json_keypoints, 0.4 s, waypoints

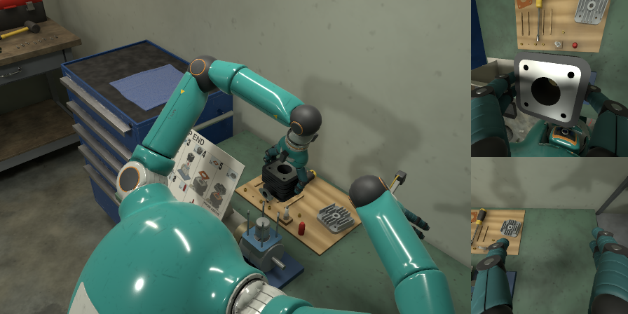R 463 -253 306, 70 6 -72, 8 -100 0, 126, tips 0 -75 146, 12 74 147, -12 74 147. L 401 36 280, 13 32 -94, 1 -95 -32, 92, tips 0 57 146, 12 -52 147, -12 -52 147. Base. Camera -290 -567 1017, 52 61 -60, 76 -65 0
{"right": {"points": [379.4, -259.4, 391.9, 456.7, -179.9, 305.7, 469.1, -325.4, 306.2], "thumb": [0.0, -75.0, 145.6], "index": [11.5, 73.7, 146.7], "middle": [-11.5, 73.7, 146.7]}, "left": {"points": [386.1, -2.2, 392.6, 402.0, -16.6, 262.0, 400.9, 89.3, 298.0], "thumb": [0.0, 56.8, 145.5], "index": [11.5, -52.2, 146.9], "middle": [-11.5, -52.2, 147.2]}, "base": [0.0, 0.0, 0.000]}

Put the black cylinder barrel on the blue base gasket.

{"right": {"points": [379.2, -259.4, 392.1, 456.3, -179.7, 305.8, 468.7, -325.3, 306.1], "thumb": [0.0, -74.9, 145.6], "index": [11.5, 73.6, 146.8], "middle": [-11.5, 73.6, 146.7]}, "left": {"points": [263.1, -32.8, 399.9, 278.2, -39.8, 271.6, 274.8, 51.9, 302.8], "thumb": [0.0, 24.8, 143.5], "index": [11.5, -28.7, 145.7], "middle": [-11.5, -29.2, 146.2]}, "base": [0.1, 0.0, 0.000]}
